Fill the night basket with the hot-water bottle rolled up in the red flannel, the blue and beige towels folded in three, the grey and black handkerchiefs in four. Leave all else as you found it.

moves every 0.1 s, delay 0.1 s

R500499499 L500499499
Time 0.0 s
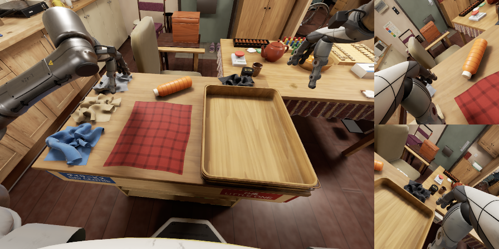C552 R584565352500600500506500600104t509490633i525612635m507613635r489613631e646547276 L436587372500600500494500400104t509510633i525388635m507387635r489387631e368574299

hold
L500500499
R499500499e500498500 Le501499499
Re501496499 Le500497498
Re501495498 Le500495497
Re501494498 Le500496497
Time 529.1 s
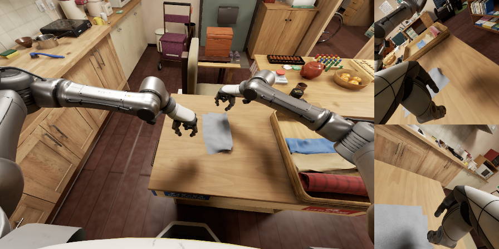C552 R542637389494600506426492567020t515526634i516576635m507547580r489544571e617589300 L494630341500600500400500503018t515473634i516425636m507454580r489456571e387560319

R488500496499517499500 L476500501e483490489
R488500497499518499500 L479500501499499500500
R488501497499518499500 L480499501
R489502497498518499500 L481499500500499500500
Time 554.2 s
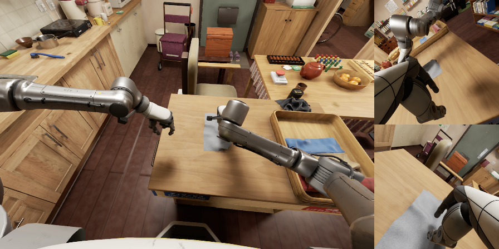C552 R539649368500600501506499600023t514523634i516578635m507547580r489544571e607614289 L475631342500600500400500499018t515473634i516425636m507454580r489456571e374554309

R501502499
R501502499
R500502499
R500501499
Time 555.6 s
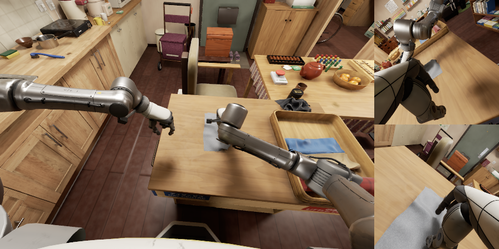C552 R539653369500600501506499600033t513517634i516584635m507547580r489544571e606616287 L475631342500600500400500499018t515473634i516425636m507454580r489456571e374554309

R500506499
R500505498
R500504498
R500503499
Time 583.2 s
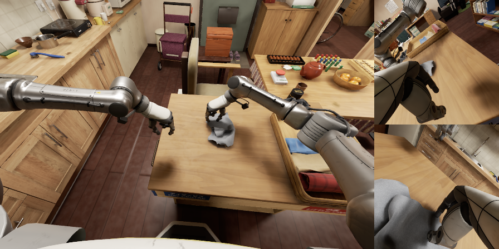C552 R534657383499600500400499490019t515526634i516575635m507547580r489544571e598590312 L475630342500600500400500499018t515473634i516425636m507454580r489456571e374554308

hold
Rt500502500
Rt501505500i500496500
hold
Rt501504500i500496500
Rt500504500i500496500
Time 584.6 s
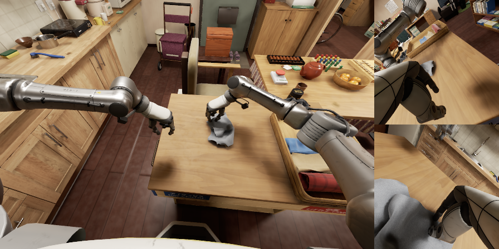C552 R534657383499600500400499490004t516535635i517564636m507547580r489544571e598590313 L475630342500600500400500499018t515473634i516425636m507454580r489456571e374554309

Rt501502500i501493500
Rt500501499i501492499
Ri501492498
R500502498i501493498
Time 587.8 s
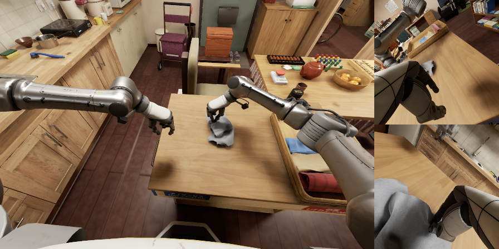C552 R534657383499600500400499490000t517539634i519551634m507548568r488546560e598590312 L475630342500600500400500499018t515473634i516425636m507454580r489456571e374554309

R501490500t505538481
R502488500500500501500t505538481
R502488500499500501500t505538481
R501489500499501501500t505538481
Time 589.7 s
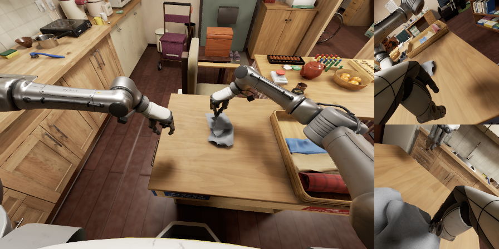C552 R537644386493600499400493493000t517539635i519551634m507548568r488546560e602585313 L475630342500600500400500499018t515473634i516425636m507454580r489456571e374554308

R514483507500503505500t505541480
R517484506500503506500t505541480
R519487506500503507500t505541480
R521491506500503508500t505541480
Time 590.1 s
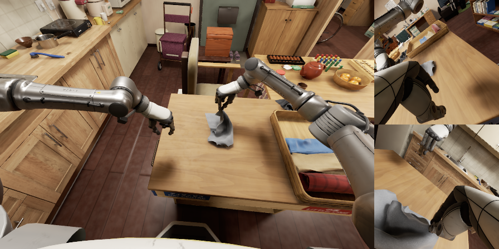C552 R543637389485599500401485498000t517539635i519551634m507548568r488546560e605584312 L475630342500600500400500499018t515473634i516425636m507454580r489456571e373554308

R522494505500503508500t505541479i507465477e503497499
R523495504500503508500t505541480
R523496503500503508500t506542479i507467478
R523497501500502508500t506542479
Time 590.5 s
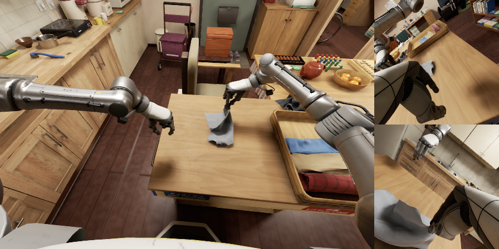C552 R552635392473596500404473502000t516538635i519549634m507548568r488546560e608584310 L475631342500600500400500499018t515473634i516425636m507454580r489456571e373554308

R523497500501502508500t506542479
R523499499501502507500t506542479
R523502498500502507500t506542479
R523504497500502507500t506543479
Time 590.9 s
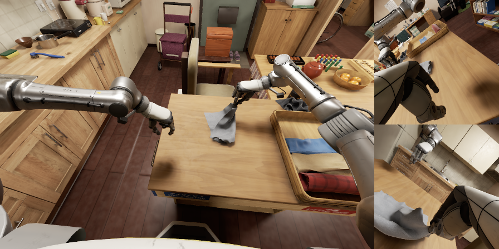C552 R562635393462592502408462505000t516538635i519549633m507548568r488546560e609585308 L475631342500600500400500499018t515473634i516425636m507454580r489456571e373554308

R522507496500502506500t506543479
R520509495501501505500t506543479
R519510495501501504500t506543479
R518512495500501504500t506543479
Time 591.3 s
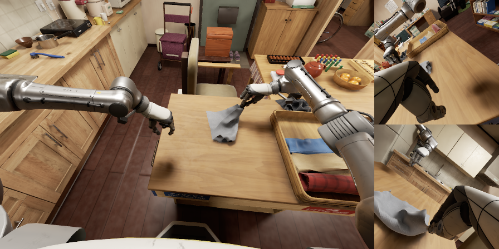C552 R571638392453588504412453507000t516538635i519549633m507548568r488546560e608586308 L475631342500600500400500499018t515473634i516425636m507454580r489456571e373554308

R517513495500501504500t506543479
R515513495500501503500t506543479
R509508497501501501500t506543479e477496514
R504505495501501500500t506543479e484509504
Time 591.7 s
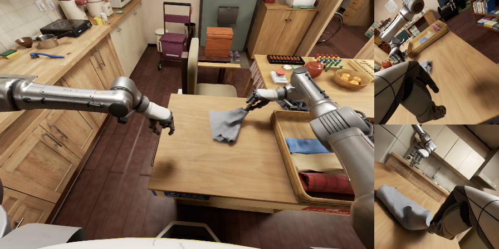C552 R578644391448585505415448508000t516538635i519549633m507548568r488546560e600584314 L475631342500600500400500499018t515473634i516425636m507454580r489456571e373554308

R503505493499501500500t506543479e486508502
R500503493t506543479e490499505
R499500495t506543479e494496504
Rt506543479
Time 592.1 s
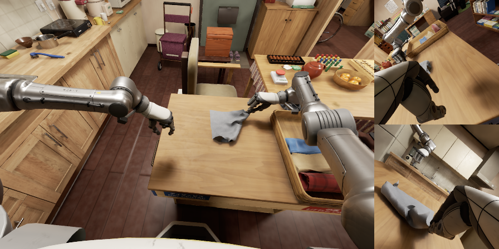C552 R580647391448585505415447509000t516538636i519549633m507548568r488546560e597586315 L475630342500600500400500499018t515473634i516425636m507454580r489456571e373554308

Rt506543479
Rt506543479
Rt506543479
Rt506543478
Rt506543478
R497497496t506543479e501508496
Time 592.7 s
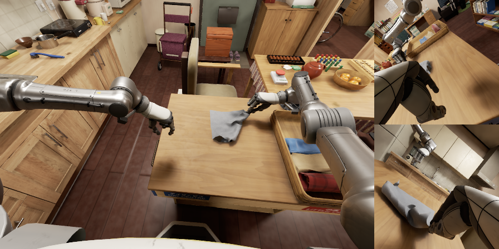C552 R580647390448585505415448509000t516538636i519549633m507548568r488546560e597586315 L475631342500600500400500499018t515473634i516425636m507454580r489456571e373554308

R495498496t506543479 B500498500
R494498496t506543479 B500496500
R493498496t506543478 B500494500
R492498497t506543478 B500493500
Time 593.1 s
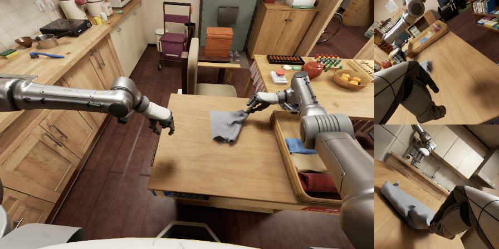C552 R578647391448586505415448509000t516538636i519549633m507548568r488546560e598592311 L475631342500600500400500499018t515473634i516425636m507454580r489456571e374554308

R490498497t506543479 B500491500
R489498498t506543479 B500490500
R488499498t506543479 B500489500
R487499498t506543478 B500488500
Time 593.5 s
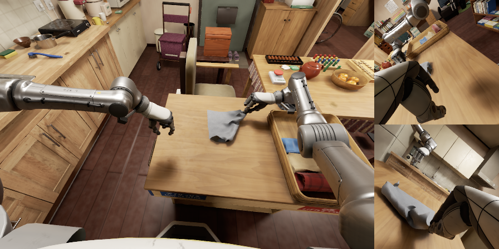C552 R574647391448586505415448509000t516538636i519549633m507548568r488546560e597598309 L475631342500600500400500499018t515473634i516425636m507454580r489456571e374554308

R485499498t506543478 B500486500
R485498499t506543479 B500486500
R485498499t506543479 B500485500
R484498499t506543479 B500484500
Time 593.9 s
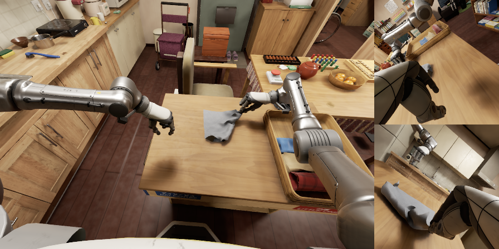C552 R568647391448586505415448509000t516538636i519549633m507548568r488546560e596602307 L475631342500600500400500499018t515473634i516425636m507454580r489456571e374554308

R483498499t506543478 B500484500
R483499499t506543478 B500484500
R483499499t506543479 B500484500
R483499499t506543479 B500483500
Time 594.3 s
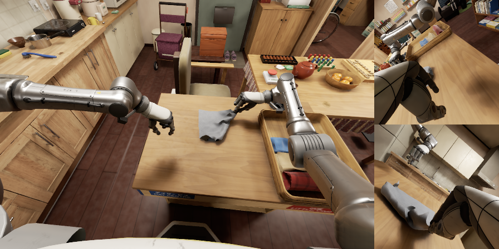C552 R561647391448586505415448509000t516538636i519549633m507548568r488546560e593606305 L475631342500600500400500499018t515473634i516425636m507454580r489456571e374554308

R483499499t506543479 B500483500
R484499499t506543478 B500484500
R484499500t506543478 B500485500
R484499500t506543479 B500486500
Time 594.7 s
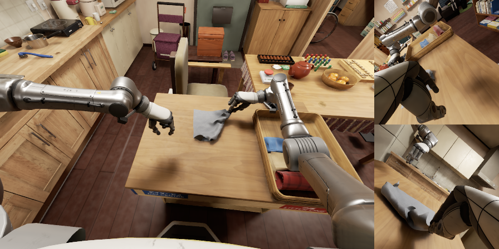C552 R553647391448586505415448509000t516538636i519549633m507548568r488546560e589608305 L475631342500600500400500499018t515473634i516425636m507454580r489456571e374554308

R485498499t506543479 B500486500
R487498499t506543479 B500487500
R489499499t506543478 B500488500
R489499499t506543478 B500489500
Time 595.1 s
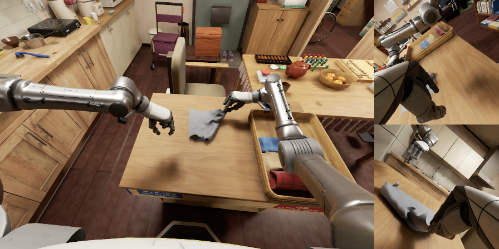C552 R547647392448585505415448509000t516538636i519549633m507548568r488546560e587610304 L475631342500600500400500499018t515473634i516425636m507454580r489456571e374554308

R490499499t506543479 B500490500
R492499499t506543479 B500492500
R493499499t506543479 B500494500
R494498499t506543478 B500495500
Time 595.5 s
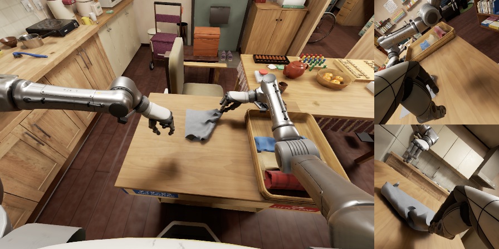C552 R543647392448585505415448509000t516538636i519549633m507548568r488546560e584611304 L475631342500600500400500499018t515473634i516425636m507454580r489456571e374554308

R496498499t506543478 B500497500
Rt506543479 B500498500
Rt506543479
Rt506543479
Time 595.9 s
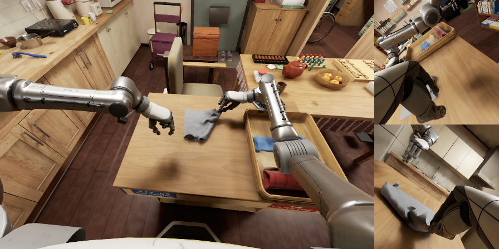C552 R542647392448585505415448509000t516538636i519549633m507548568r488546560e584611304 L475631342500600500400500499018t515473634i516425636m507454580r489456571e374554308

Rt506543478
Rt506543478
Rt506543479
Rt506543479
Rt506543479
Rt506543478
Rt506543478
Rt506543479
Rt506543479 L502499502t500501500
Rt506543479 L504499508
Rt506543478 L506499514
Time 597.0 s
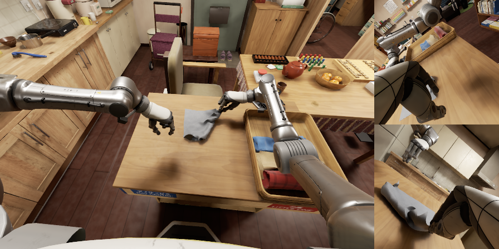C552 R542647392448585505415448509000t516538636i519549633m507548568r488546560e584611304 L475631343500600500400500499018t515474634i516425636m507454580r489456571e375554310

Rt506543478 L508500519501500500500
Rt506543479 L511500524
Rt506543479 L513500530
Rt506543479 L514501533502500500500
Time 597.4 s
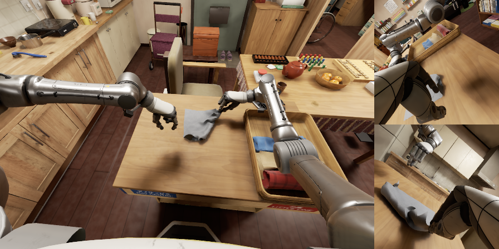C552 R542647392448585505415448509000t516538636i519549633m507548568r488546560e584611304 L479631353500600500400500499019t514474634i516425636m507454580r489456571e381556315

Rt506543478 L514502532
Rt506543478 L515502532503500499500e525506517
Rt506543479 L516502532
Rt506543479 L516503532503501500500
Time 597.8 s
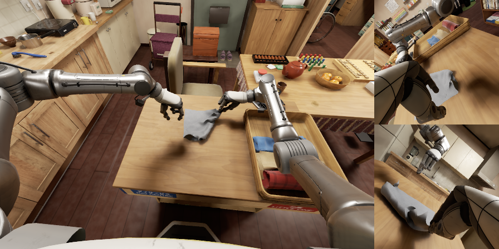C552 R542646392448585505415448509000t516538636i519549633m507548568r488546560e584611304 L485632368501600502400501499019t514474634i516425636m507454580r489456571e391558322

Rt506543479 L516505531503501500500
Rt506543478 L516505531503500499500
Rt506543478 L516506531503500500500
Rt506543479 L517509530504501500500
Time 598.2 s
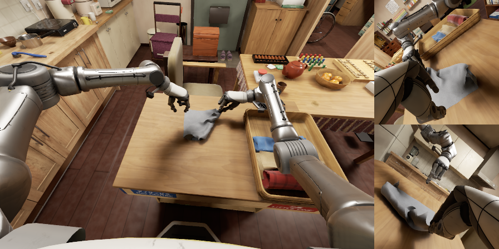C552 R542646392448585505415448509000t516538636i519549633m507548568r488546560e584611304 L492635382502600505400502500019t514474634i516425636m507454580r489456571e403563328

Rt506543479 L517512528504501500500e535514511
Rt506543479 L516516525504501499500e534514509
Rt506543478 L514518522504502499500
Rt506543478 L512519518504502500500
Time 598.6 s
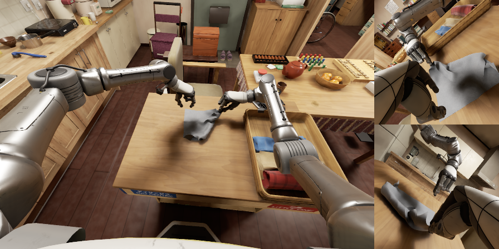C552 R542647392448585505415448509000t516538636i519549633m507548568r488546560e584611304 L499641395503600509400502502019t514474634i516425636m507454580r489456571e417569331

Rt506543479 L511516515504501500500
Rt506543479 L508513511503501500500
Rt506543479 L505510507502501500500
Rt506543478 L503505503
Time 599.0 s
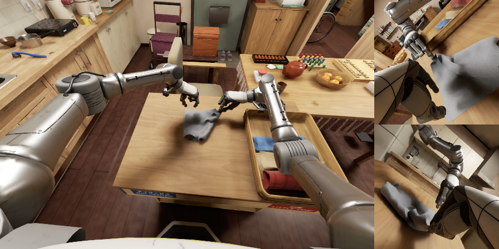C552 R542647392448585505415448509000t516538636i519549633m507548568r488546560e584611304 L503648401503599513400502505019t514474634i516425636m507454580r489456571e426574332

Rt506543478 L501501501
Rt506543479 L500499499501500500500
Rt506543479
Rt506543479
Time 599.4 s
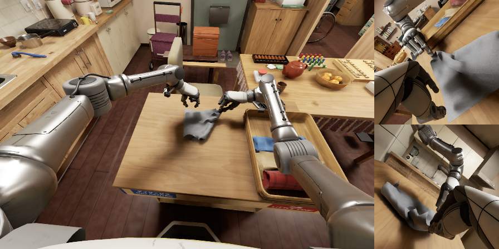C552 R542647392448585505415448509000t516538636i519549633m507548568r488546560e584611304 L504649402503599514400502505019t514474634i516425636m507454580r489456571e427575332

Rt506543478
Rt506543478
Rt506543479 L500499498
Rt506543479
Rt506543479
Rt506543478
Rt506543478
Rt506543479
Rt506543479 L500500499
Rt506543479 L500501498
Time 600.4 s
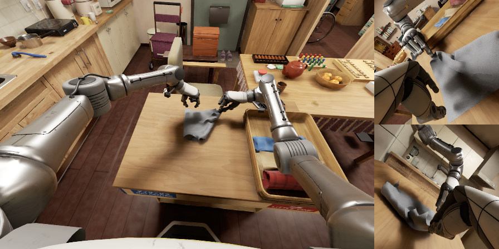C552 R542647392448585505415448509000t516538636i519549633m507548568r488546560e584611304 L504650402503599514400502505019t514474634i516425636m507454580r489456571e427575332

Rt506543478 L500503498
Rt506543478 L500505498
Rt506543479 L500507498
Rt506543479 L500507498
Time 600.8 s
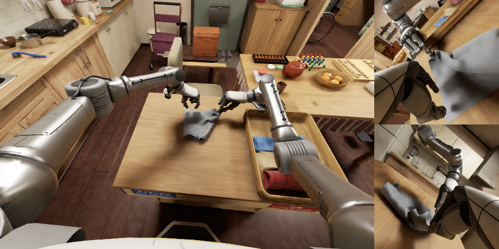C552 R542647392448585505415448509000t516538636i519549633m507548568r488546560e584611304 L504652402503599514400502505019t514474634i516425636m507454580r489456571e428577332

Rt506543479 L500507498
Rt506543478 L500507498
Rt506543478 L501506498
Rt506543479 L501505498500501499500
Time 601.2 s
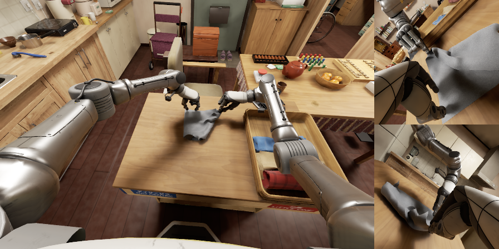C552 R542647392448585505415448509000t516538636i519549633m507548568r488546560e584611304 L505656402503599514400502505019t514474634i516425636m507454580r489456571e429579332

Rt506543479 L500503498
Rt506543479 L499502498
Rt506543478
Rt506543478
Rt506543479
Rt506543479
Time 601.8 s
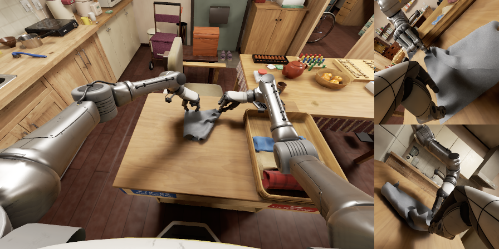C552 R542647392448585505415448509000t516538636i519549633m507548568r488546560e584611304 L505657402504599514400503506019t515474634i516425636m507454580r489456571e430580331

Rt506543479 Lt500498500i500503500
Rt506543478 L500500499t501495500i500506500
Rt506543478 Li500506500
Rt506543479 L501500498t501495500i500506500
Rt506543479 L502501498t501495500i501506500
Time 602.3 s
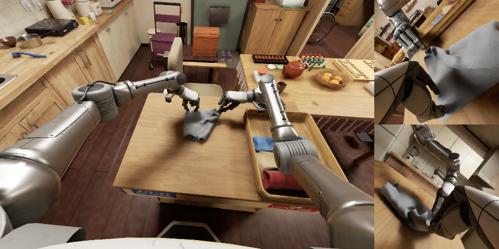C552 R542647392448585505415448509000t516538636i519549633m507548568r488546560e584611304 L505657402504599514400503506013t515472634i516431636m507454580r489456571e431580332

Rt506543479 Lt501495500i501506500
Rt506543478 L502501498t501494500i501506500
Rt506543478 Lt501493500i500506500
Rt506543479 L502501498t501492500i500506500
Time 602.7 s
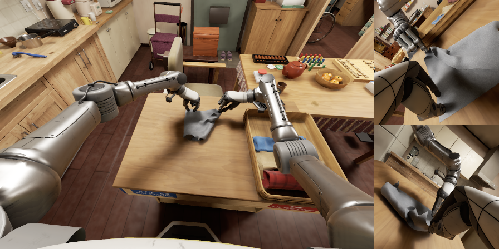C552 R542647392448585505415448509000t516538636i519549633m507548568r488546560e584611304 L506657402503599514400503506007t515470635i517439636m507453580r489456571e431580332

Rt506543479 Lt502491499i501506499
Rt506543479 Lt502490499i501507499
Rt506543478 L502501497t502491499i501505499
Rt506543478 L502501497t501492499
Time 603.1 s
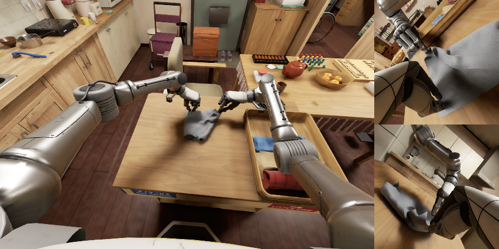C552 R542646392448585505415448509000t516538636i519549633m507548568r488546560e584611304 L506657402504599514400503506000t516461635i518446635m507453580r489456571e431580332

Rt506543479 L501502498t501493499i500503499
Rt506543479 Lt501493499
Rt506543479 Lt501492499
Rt506543478
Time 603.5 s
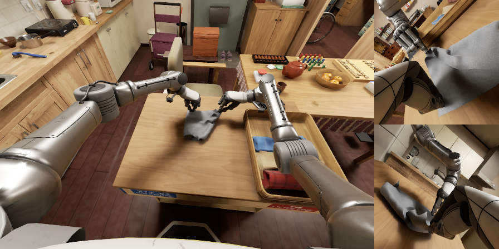C552 R542646392448585505415448509000t516538636i519549633m507548568r488546560e584611304 L506657402504599514400503506000t517459636i518446635m507453580r489456571e432580332

Rt506543478 Lt501491499
Rt506543479 Lt501488496i501507498
Rt506543479 L501502498t503473489i504521490m500500497r500500497
Rt506543479 Lt505461480i507534480m500500496
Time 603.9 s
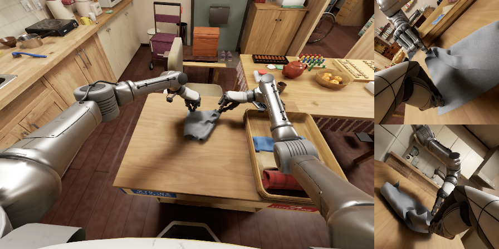C552 R542647392448585505415448509000t516538636i519549633m507548568r488546560e584611304 L506657402504599514400503506000t517457635i518447635m507453579r489456570e432580332

Rt506543478 Lt506458478i508536478r500500497
Rt506543478 L500501498t506458478m500500497r500500497
Rt506543479 Lt506458478m500500497r500500497
Rt506543479 Lt506459478m500500497r500500497
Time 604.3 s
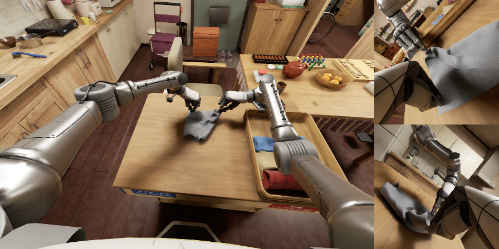C552 R542646392448585505415448509000t516538636i519549633m507548568r488546560e584611304 L506657402504599514400503506000t517456635i518447635m507453574r489456566e432580332

Rt506543479 Lt506459479m500500497r500499497
Rt506543478 L500499497t506459479m500500497r500499497
Rt506543478 L499496497501499500500t506459479m500500497r500499497
Rt506543479 L498493497501499501500t506459478m500499497
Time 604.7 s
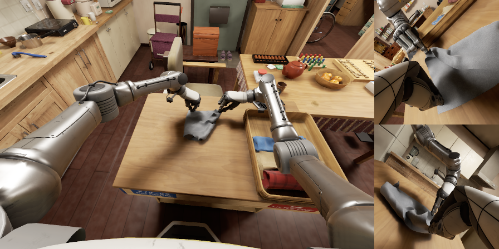C552 R542647392448585505415448509000t516538636i519549633m507548568r488546560e584611304 L506657402503599514400503506000t517455635i518446635m507453570r489455562e430580331

Rt506543479 L497490497501500501500t506459478r500499498
Rt506543479 L496488497502500501500t506460478m500499498r500499499
Rt506543478 L496488497t506460478m500499499
Rt506543478 L497489497501500500500t502487495i502510496m500499501r500500501
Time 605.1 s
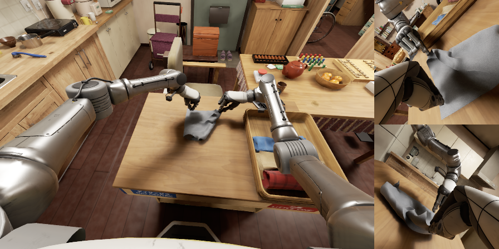C552 R542646392448585505415448509000t516538636i519549633m507548568r488546560e584611304 L505652401502599516400501505000t517455635i518446635m507452568r489454560e426577332

Rt506543479 L498491497501500501500t502487495m500500503r500501503
Rt506543479 L499493497t502483493i502514494m500501504r500501504
Rt506543479 L498494498t503474489i504524489m500500501r500500501
Rt506543478 Lt505477490i505521490m500500497r500499497
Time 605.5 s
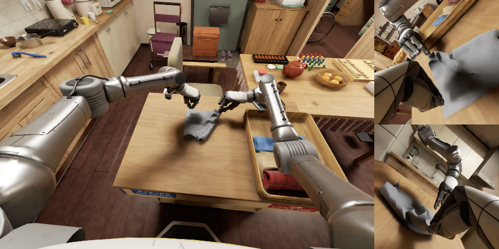C552 R542647392448585505415448509000t516538636i519549633m507548568r488546560e584611304 L504649401501599517400500505000t517456635i518445635m507452571r489455564e424575332

Rt506543478 Lt503485494i503513495r500499497
Rt506543479 Lt501493497i501505498m500500497r500499497
Rt506543479 Lt501496498i501501499m500499498
Rt506543479 Lt501497498m500500501r499500500
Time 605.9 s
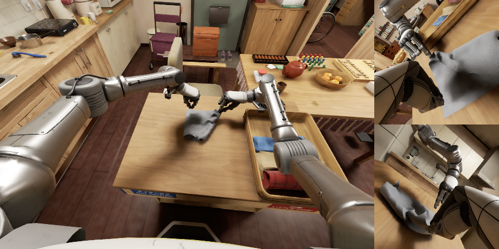C552 R542647392448585505415448509000t516538636i519549633m507548568r488546560e584611304 L504649401501599517400500505000t517456634i519444635m507452567r489453560e424575332

Rt506543478 Lt499503499i499495501m500501504r500501503
Rt506543478 L500499498501500500500t497515500i498483502m500501506r500501507
Rt506543479 Lt496523500i497475501m500500506r500502509
Rt506543479 Lm500500505r500502508
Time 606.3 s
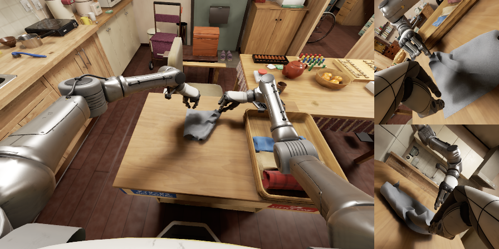C552 R542647392448585505415448509000t516538636i519549633m507548568r488546560e584611304 L504649400501598517400500505014t515470634i517428637m507452573r489455567e424575332

Rt506543479
Rt506543478 Lt500503500i500497499m500500502
Rt506543478 Li500500499m500500505
Rt506543479 Lt500499500
